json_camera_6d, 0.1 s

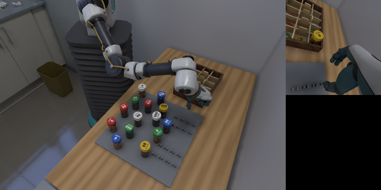R 238 44 827, 0 69 73, 89 -34 31, 49, tips 15 15 124, 23 79 126, 6 79 125, -10 40 66, -21 39 58. Base. Camera 757, 0 -69 -72
{"arm": {"position": [0.238, 0.044, 0.827], "rotation": [-0.462, -0.643, 0.611, 0.887, -0.338, 0.314], "gripper": 0.049, "thumb": [0.015, 0.015, 0.124], "index": [0.023, 0.079, 0.126], "middle": [0.006, 0.079, 0.125], "ring": [-0.010, 0.040, 0.066], "little": [-0.021, 0.039, 0.058]}, "base": [0.000, 0.000, 0.000]}

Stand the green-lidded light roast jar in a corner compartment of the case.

{"arm": {"position": [0.221, 0.069, 0.805], "rotation": [-0.402, -0.661, 0.633, 0.915, -0.293, 0.276], "gripper": 0.049, "thumb": [0.015, 0.015, 0.125], "index": [0.023, 0.079, 0.126], "middle": [0.006, 0.079, 0.125], "ring": [-0.010, 0.040, 0.066], "little": [-0.021, 0.039, 0.059]}, "base": [0.000, 0.000, 0.000]}
